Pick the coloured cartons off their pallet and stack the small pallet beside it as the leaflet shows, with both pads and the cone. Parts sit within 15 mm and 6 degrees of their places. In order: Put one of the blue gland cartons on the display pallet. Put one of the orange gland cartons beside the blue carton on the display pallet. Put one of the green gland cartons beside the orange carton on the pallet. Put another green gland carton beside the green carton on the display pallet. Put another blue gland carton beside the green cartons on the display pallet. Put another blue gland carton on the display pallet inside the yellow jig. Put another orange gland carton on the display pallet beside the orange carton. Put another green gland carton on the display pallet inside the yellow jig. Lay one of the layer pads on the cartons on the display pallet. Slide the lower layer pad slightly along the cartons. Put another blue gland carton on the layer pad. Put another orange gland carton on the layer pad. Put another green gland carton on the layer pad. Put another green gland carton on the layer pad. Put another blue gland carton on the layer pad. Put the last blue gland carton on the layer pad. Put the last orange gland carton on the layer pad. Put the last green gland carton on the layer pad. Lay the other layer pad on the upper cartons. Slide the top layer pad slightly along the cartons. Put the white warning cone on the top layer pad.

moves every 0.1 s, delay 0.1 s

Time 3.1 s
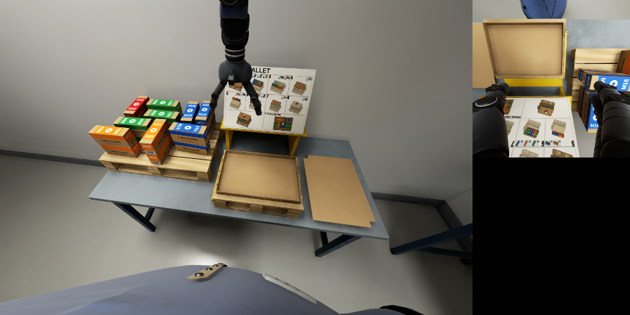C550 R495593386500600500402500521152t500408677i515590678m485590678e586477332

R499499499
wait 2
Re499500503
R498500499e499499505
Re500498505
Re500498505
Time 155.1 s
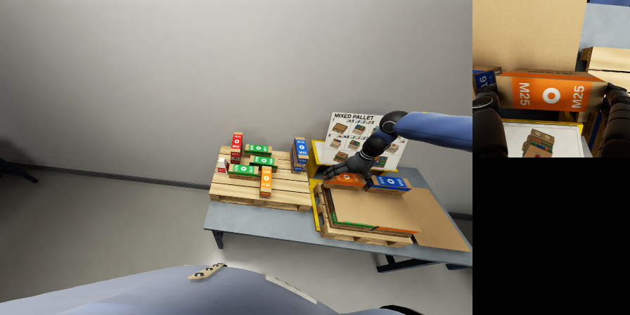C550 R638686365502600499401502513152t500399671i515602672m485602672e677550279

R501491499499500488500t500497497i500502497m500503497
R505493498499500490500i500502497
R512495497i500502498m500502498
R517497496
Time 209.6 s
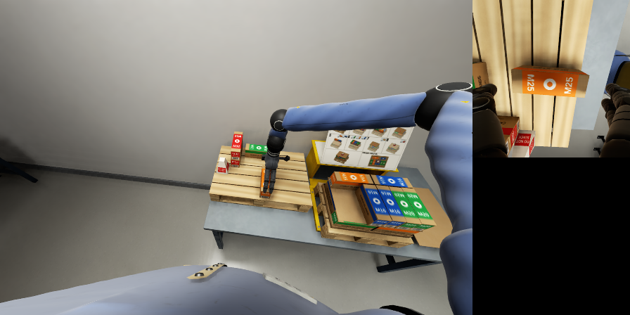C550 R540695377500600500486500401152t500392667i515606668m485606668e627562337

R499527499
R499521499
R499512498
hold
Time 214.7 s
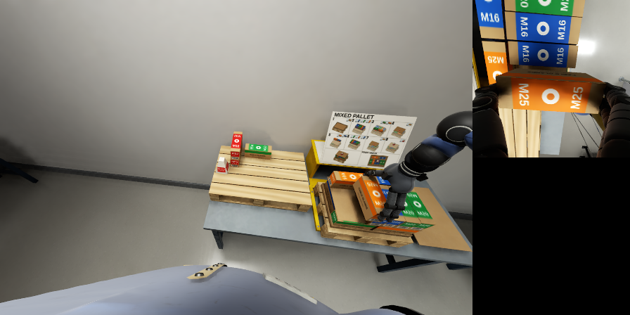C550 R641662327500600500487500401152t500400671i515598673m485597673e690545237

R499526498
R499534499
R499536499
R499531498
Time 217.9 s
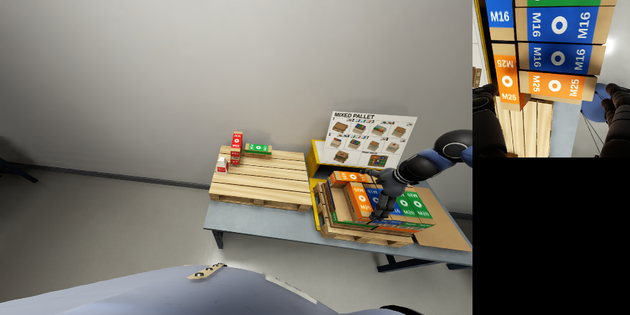C550 R643671335501599515487515402152t500393667i515606668m485606668e690548233

R486481511t500512508i500489508
R474487523499500500500t500512507i500488507m500489507
R463499532498500500500t500510504i500486504m500487504
R458506537t500509502i500487503m500487503
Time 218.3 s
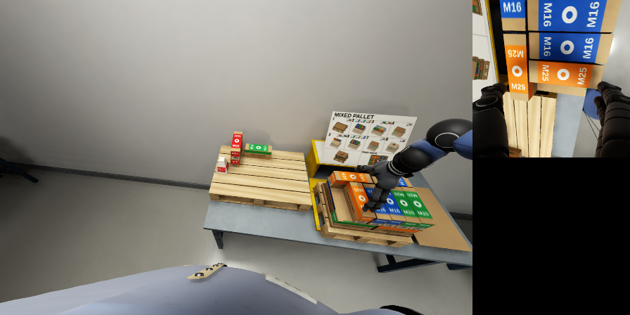C550 R634667344501599514487514402152t500408676i515591677m485592677e688546248

R458508537498500500500i500489501m500489501e484496560
R459508536t500503500i500488500m500488500e480497560
R459507536499499500500t500503500i500489500m500489500
R459507535499499500500t500510500i500489500m500489500
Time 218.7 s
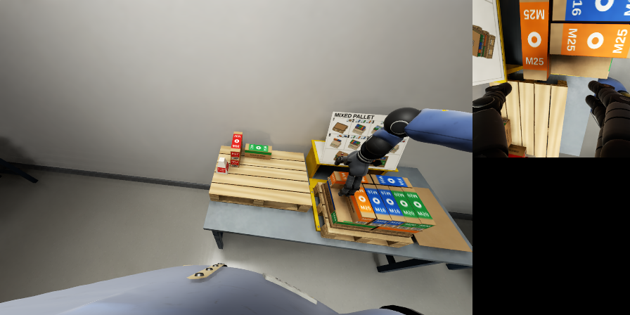C550 R617672359502599511487511401138t500414677i515575678m485575678e680545274

R458506536499500500500t500510500i500489500m500489500
R458507536499500500500t500510500i500489500m500489500e472504551
R459508537499500500500t500508500i500489500m500489500e471504548
R459507537499500500500t500509500i500489500m500489500e468506547
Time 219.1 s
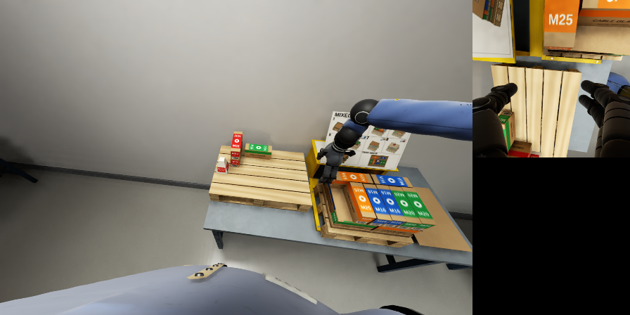C550 R600675375501600509487509401113t500427677i515562678m485563678e667546297

R459507536t500509500i500488500m500488500e467507545
R459508536499500500500t500509500i500488500m500488500e464509544
R459507536t500510500i500490500m500490500
R458509535499499501500t500510500i500495500m500495500
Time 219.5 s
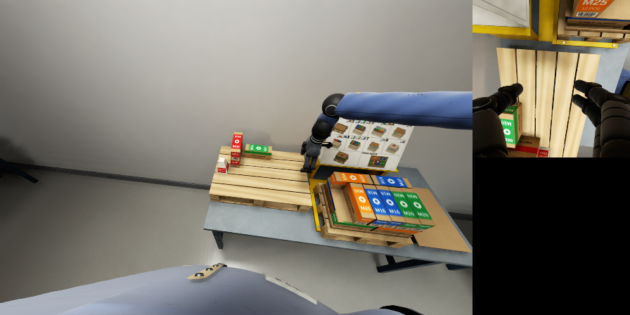C550 R586679389501600506487507401092t500436677i515550678m485550678e656548311

R459506537t500510500i500497500m500497500
R459508536499500500500t500510500m500498500e457510538
R459507536t500504500i500499500m500499500e455508537
R458507536499500500500t500502499i500495499m500495499
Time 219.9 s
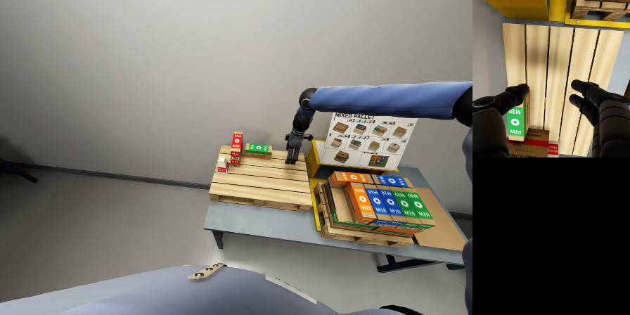C550 R567683406501600504487504401075t500449677i515546678m485546678e634552331

R459508536t500503500i500499500m500499500
R459507536500500500500t500505500i500497500m500497500
R459507536500500500500t500511499i500494500m500494500
R459508536499500500500t500502500i500501500m500501500
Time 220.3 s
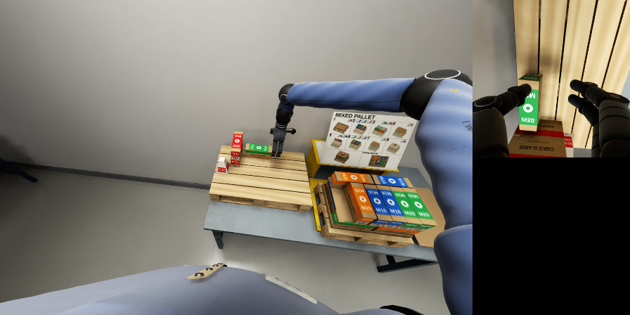C550 R550687422500600502488502401066t500454677i515543678m485543678e613557344

R460508535i500503500
R462507533500500500500
R468505527500499500500e448509516
R481502516
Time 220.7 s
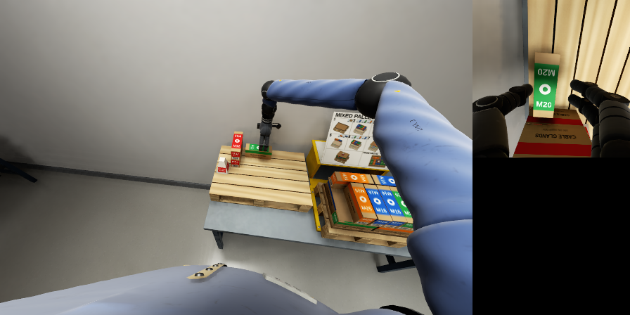C550 R535691436500600499488499401069t500454677i515545678m485545678e591562352

hold
hold
hold
hold
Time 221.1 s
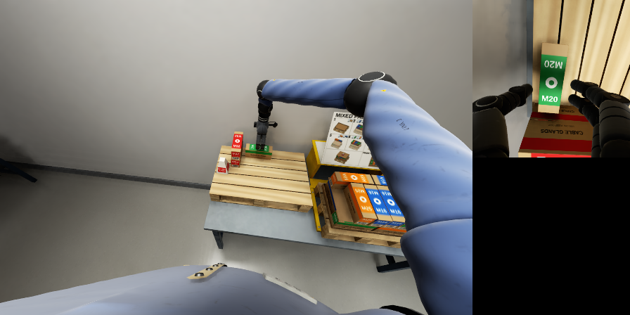C550 R534691438500600500488500401069t500453677i515545678m485545678e588562353

hold
R498515499500503499500
R498530498500504499500
R499535497500503500500
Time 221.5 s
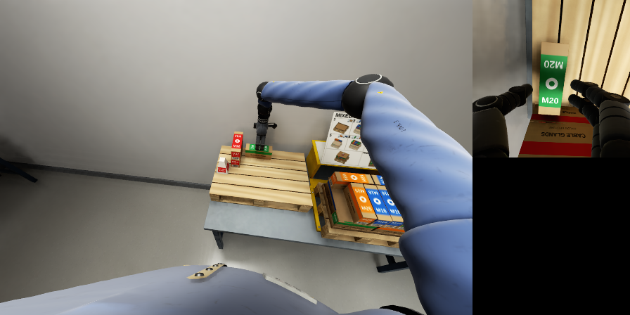C550 R534697438501600500485500401069t500453677i515545678m485545678e586567353

R500528499
R500516499
hold
hold
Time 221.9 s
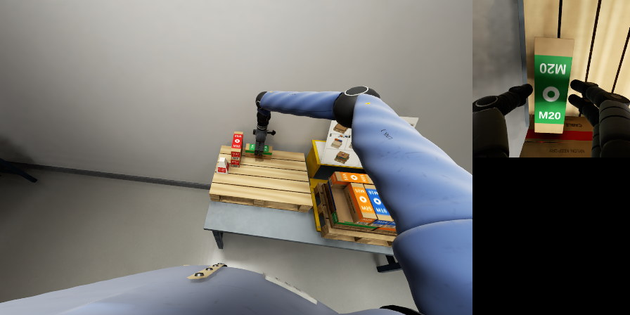C550 R534705437500600500484500401069t500453677i515545678m485545678e585572353

hold
hold
hold
Rt500505500i500495500m500495500
hold
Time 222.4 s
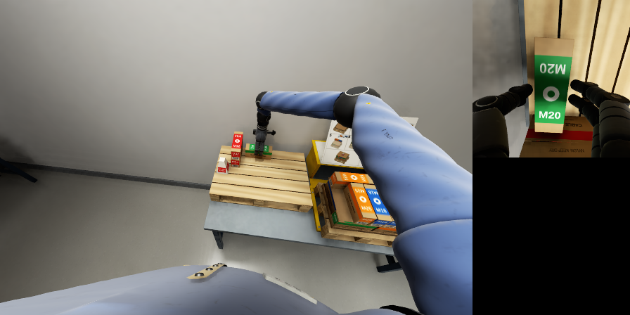C550 R534705438500600500484500401068t500454677i515545678m485544678e585572353

Rt500505500i500495500m500495500
Rt500505500i500495500m500495500
Rt500506500i500495500m500495500
Rt500506500i500495500m500495500
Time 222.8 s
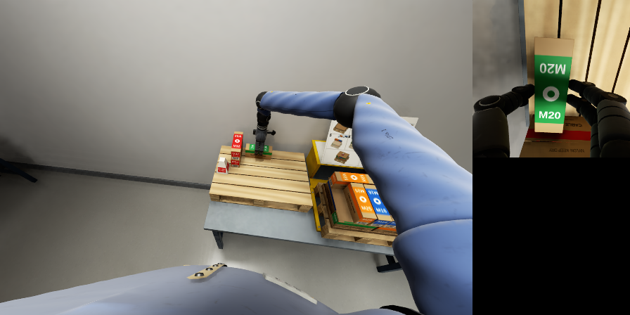C550 R534705437500600500484500401057t500460677i515539678m485539678e585572353

Rt500500499i500499500m500499500
Rt500507498i500495499m500495499
Rt500514496i500490498m500490498
Rt500520495i500486497m500486497
R500491497500501500500
R504479493500502500500i500486497m500485497
R513471484500506500500
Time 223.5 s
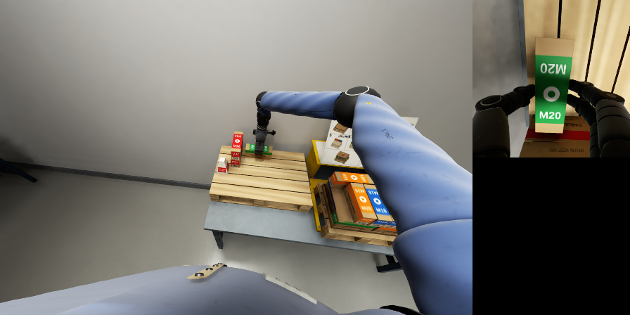C550 R534705437500600500484500401052t500463676i515537678m485537678e586572353

R525472472500512500500
R533476463500516500500
R536478460499517500500
R535479460499517500500e550491478
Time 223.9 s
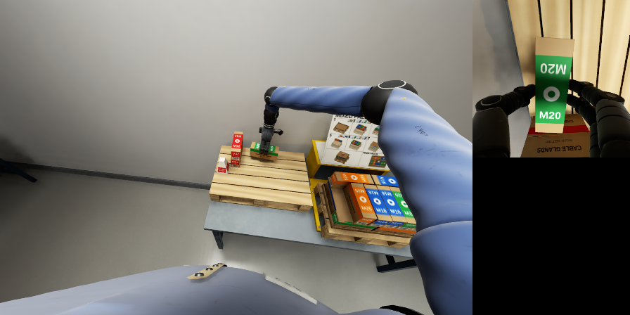C550 R545693425500600501466501406052t500463676i515537678m485537678e611564345

R534480460499517500500e548491476
R534480460499517500500e546493475
R535480460499517500500e546494471
R536480460499517500500e543493471
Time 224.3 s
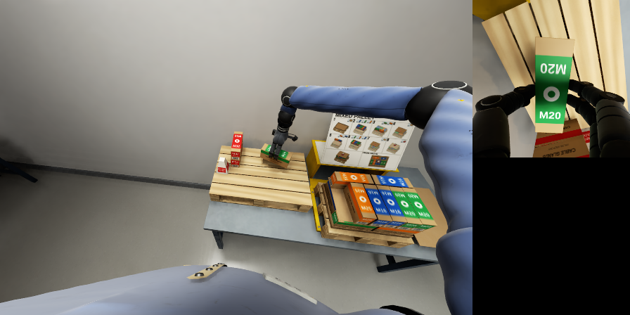C550 R560684408501600501444501417052t500463676i515537678m485537678e632559333

R536479460499517500500e539479472
R535480459498518500500
R534478460499518500500e538484467
R535480460499517500500e538488464
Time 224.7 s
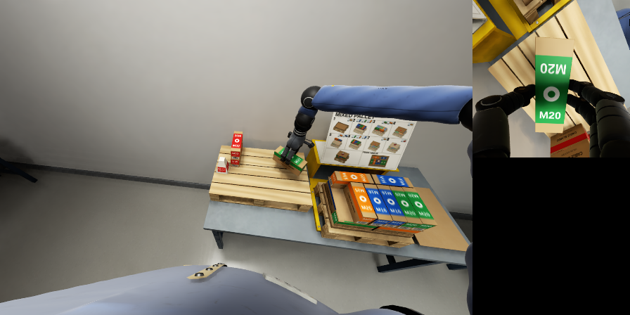C550 R575676391501600501425501434052t500463676i515537678m485537678e649552319

R535480461499517500500e534481464
R535481460499517500500e533477462
R535479460499517500500e532483459
R535478460499517500500e531489457
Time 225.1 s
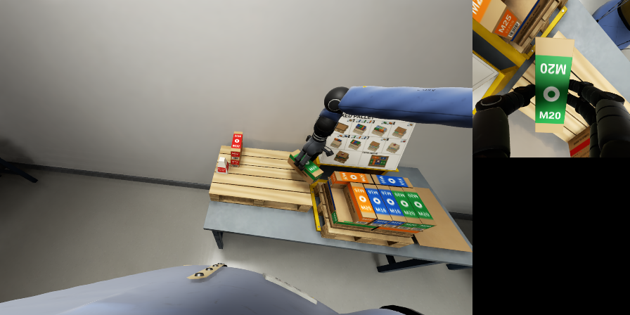C550 R590669375501600501411501455052t500463676i515537678m485537678e663544302

R535480459499517500500e532494453
R535479460499517500500e530494451
R536481460499517500500e528496449
R535480460499517500500e526498447
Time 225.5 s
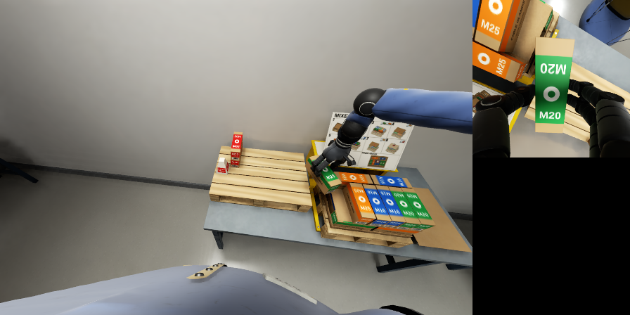C550 R605661358500600501402501479052t500463676i515537678m485537678e676541281

R535478460499517500500e523497447
R534482461499517500500e521499446
R532487463499518500500
R525499470499514500500e512503461
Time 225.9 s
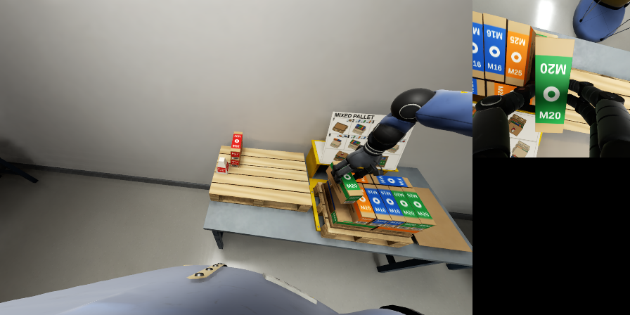C550 R620654342500600501400500504052t500463676i515537678m485537678e685541259

R515512482499507499500e505499482
R506516492499502499500e502499494
R501509498e500502499
Re501501497
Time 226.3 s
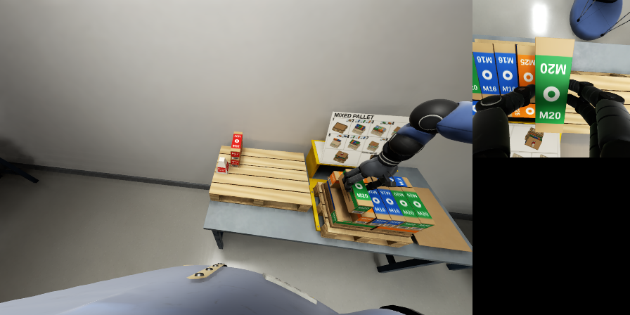C550 R625658336500600500401500514052t500463676i515537678m485537678e686541255

hold
hold
hold
R500499499
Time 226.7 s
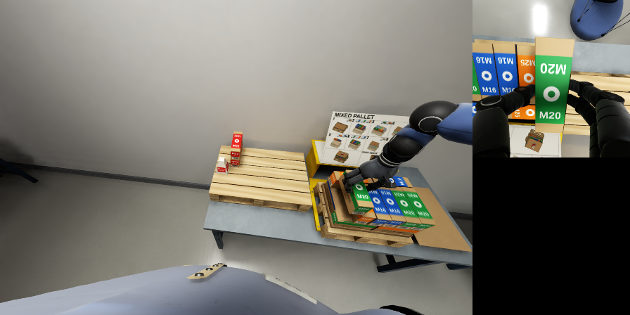C550 R626659335500600500401500514052t500463676i515537678m485537678e686540254

R500502500
R497507500500501496500
R492512500499501492500
R488516501499500489500
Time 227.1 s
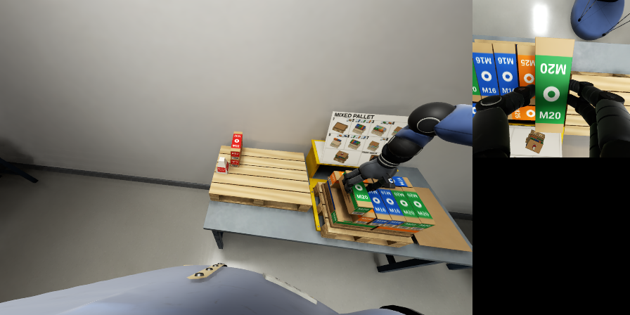C550 R626662336504600499401504514052t500463676i515537678m485537678e684541260

R487518502499499487500
R487519500498500486500e478494554
R488518500498500487500e473489556
R489517500499500488500e472494552
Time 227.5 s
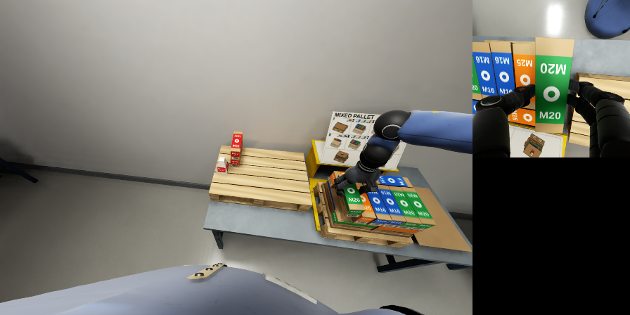C550 R622671336522597497404522514052t500463676i515537678m485537678e675539282

R491517499499500489500e473497547
R494517499e478495534
R498517501e488500517
R503514501
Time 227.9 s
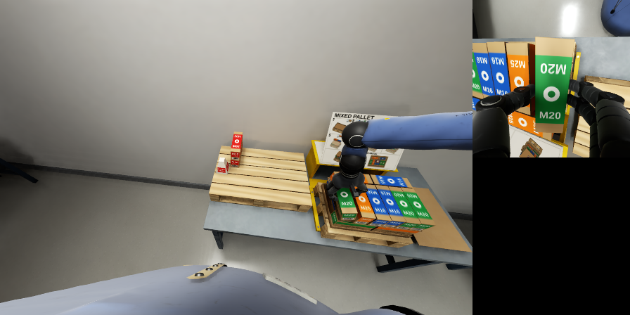C550 R620678336533594496407534513052t500463676i515537678m485537678e668537295

R504510502
hold
R498501500
hold
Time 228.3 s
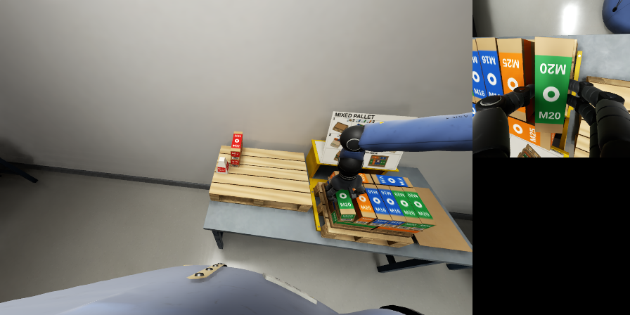C550 R621682337533594495407533514051t500463676i515536678m485537678e667539297

hold
Rt500513497i500490498m500489498
R499500499t500504499i500496499m500496499
R499499499t500499500i500501500m500501500
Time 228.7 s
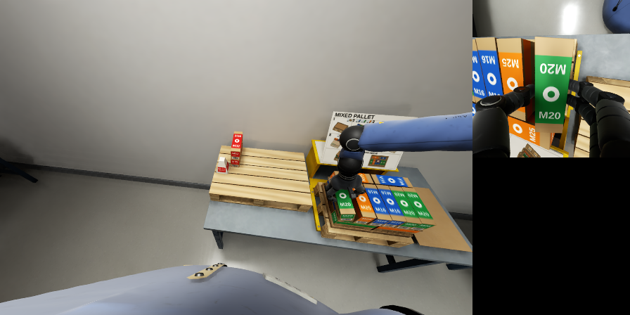C550 R621682337533594496407534514052t500462676i515536678m485536678e667539297

Rt500498500i500502500m500502500
R499498499t500498500i500504500m500504500
R498496499t500497500i500505500m500505500
R498489499t500488500i500512500m500512500
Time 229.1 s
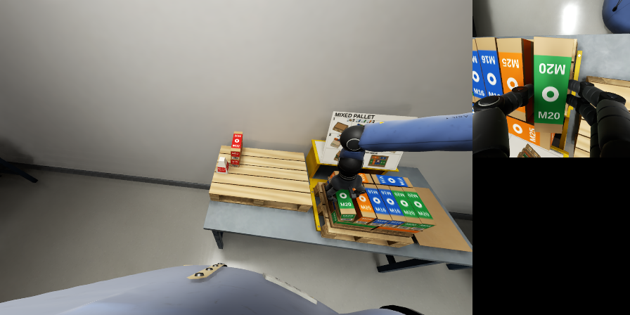C550 R621682337533594496407534514058t500459676i515539678m485539678e667539296

R498481499t500479500i500519501m500519501
R499474499500500499500t500480499i500518500m500518500
R499473499t500489500i500512500e502485494
R498482499t500497500
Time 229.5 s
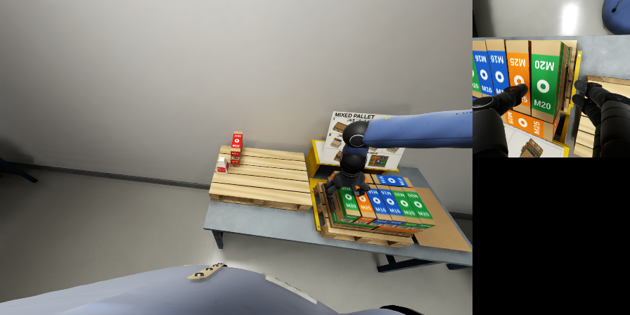C550 R621674337534594496407534513096t500439676i515557678m485557678e668533294

hold
R499499499
hold
R499498499500500501500t500506500i500496500m500495500
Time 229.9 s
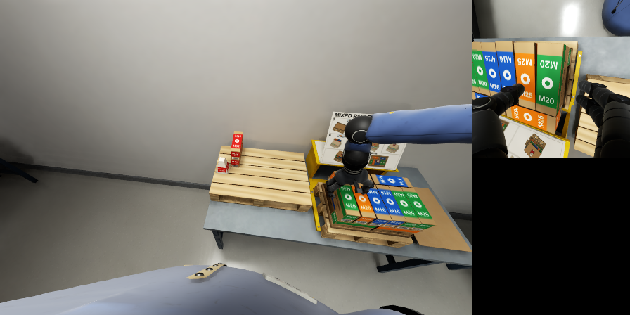C550 R621672337534594496407534513100t500438676i515560678m485560678e668533294

R499494499502501504500t500514500i500488500m500487500
R500490499504503508500i500488500
R501487498505504512500i500488500m500488500
R502485497506505515500t500508500i500488500m500488500
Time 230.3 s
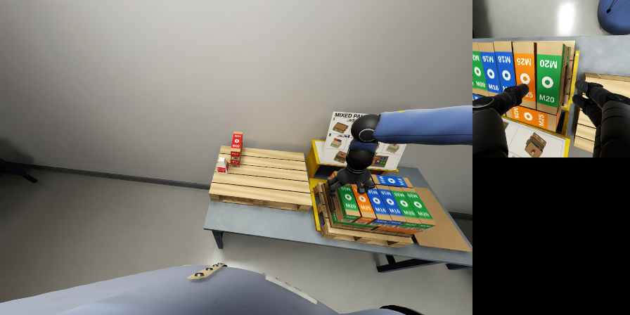C550 R621670337526596498405526517077t500450676i515550678m485549678e675533282

R502485497507505517500t500511500i500488500m500488500
R502486496507506516500t500511500i500488500m500488500
R502487495508508512500t500512500i500488500m500488500
R501488494509511507500t500512500i500488500m500488500
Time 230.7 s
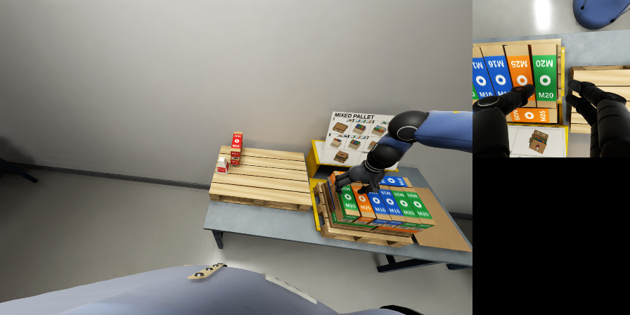C550 R622665337507600505403505525056t500460677i515538678m485537678e683536262

R501490493509514504500t500502500i500499500m500499500
R501491492509515502500t500507499i500494499m500495499e511518458
R503492490510515502500t500501500i500499500m500499500
R503492489510515502500t500508498i500493499m500494499
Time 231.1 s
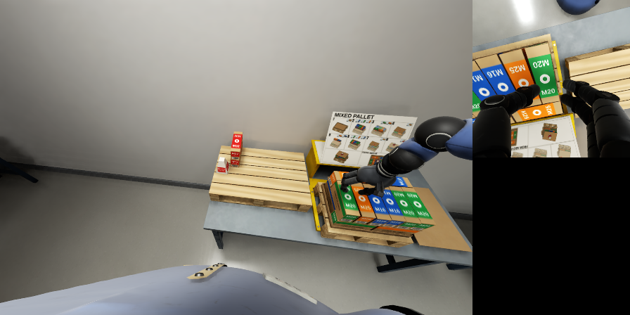C550 R623661334502599517410494543039t500468676i515530678m485530678e688541244

R503491489510515503500t500502500i500498500m500498500
R503492490509515503500t500504499i500497499m500497499
R502494491508512503500t500509498i500493498m500493498
R500495493506509502500t500501500i500499500m500499500
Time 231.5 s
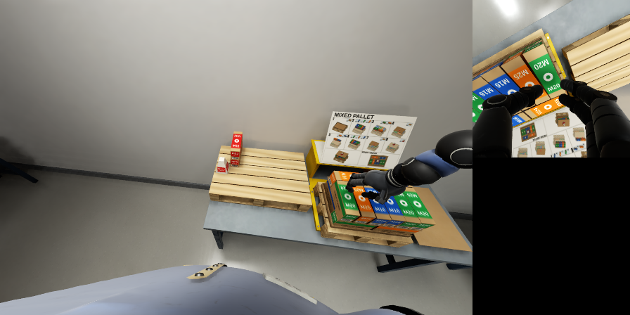C550 R625657330504595531423483562029t500474675i515525677m485525677e691547226

R500497496503505501500t500504500i500496500m500497500
Rt500495502i500504502m500504502
Ri500503501
hold
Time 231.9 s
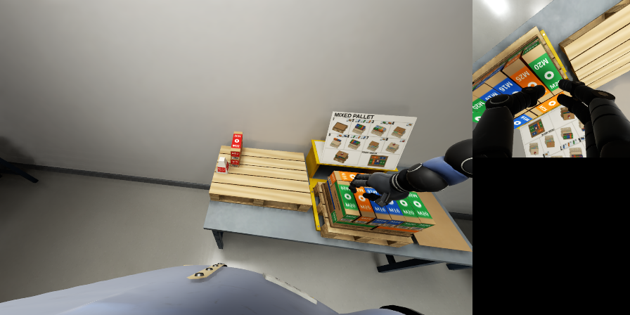C550 R625657330504594535428479566022t500477675i515522677m485523677e691548223

hold
hold
R498498498
Rt500499500
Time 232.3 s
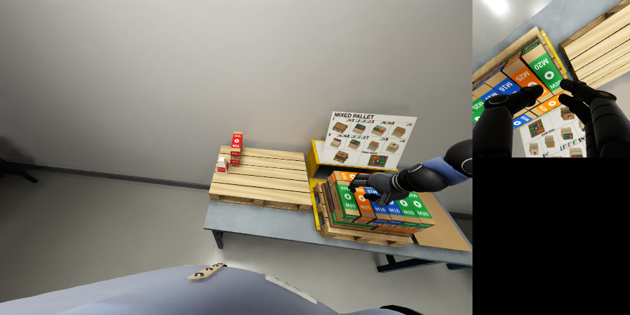C550 R625657329504594535427479566029t500474676i515525678m485525678e691548223

hold
hold
hold
B500497500
B500493499
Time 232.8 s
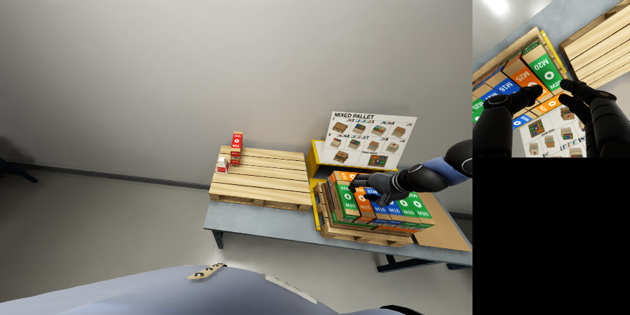C550 R625657329504594535427479566030t500473676i515525678m485525678e691548222

B501490498
B501487497
R499498499 B501483497
B501479497
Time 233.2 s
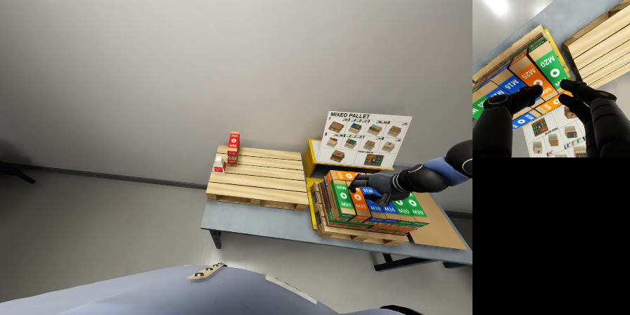C550 R626657329504594535427479566030t500473676i515525678m485525678e691548222

B501476496
B501473495
B501471495
B502468494
